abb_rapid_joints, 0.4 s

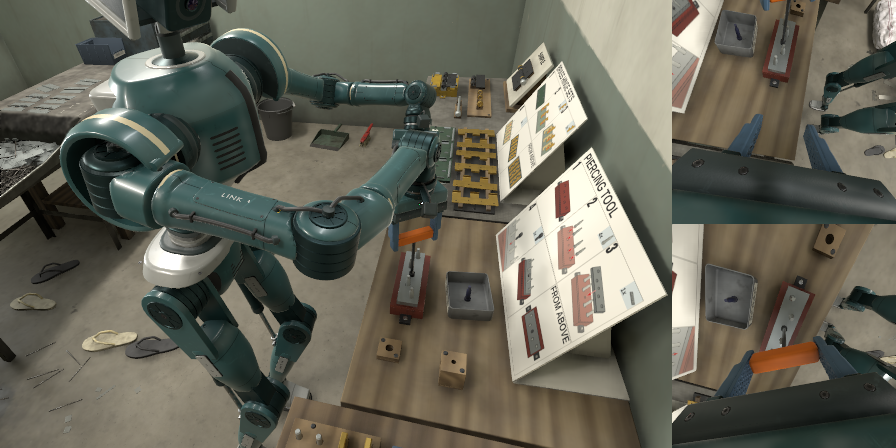R joints 81 7 -90 83 -100 89 132, 451 36 967, 1 -1 -100, -83 -56 0, 79. L joints 26 58 -25 103 94 -85 116, 419 261 966, 1 -57 -82, -100 0 -1, 58. Torso joints 462. Base. Camera 498 -650 1548, -23 75 -62, 97 25 -6
T_ROB_R: MoveAbsJ [80.7,7.1,-89.5,82.9,-99.8,88.6,132.2], vmax, fine, tool0;
T_ROB_R: g_MoveTo 79.2;
T_ROB_L: MoveAbsJ [25.7,57.9,-24.6,103.3,94.0,-85.0,115.9], vmax, fine, tool0;
T_ROB_L: g_MoveTo 57.9;
Set_torso [461.8];
Set_base [0.0,0.0,0.0];

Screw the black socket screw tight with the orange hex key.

T_ROB_R: MoveAbsJ [80.9,7.1,-88.3,83.2,-99.8,90.0,147.3], vmax, fine, tool0;
T_ROB_R: g_MoveTo 65.3;
T_ROB_L: MoveAbsJ [25.6,57.9,-24.5,103.4,94.1,-85.0,115.9], vmax, fine, tool0;
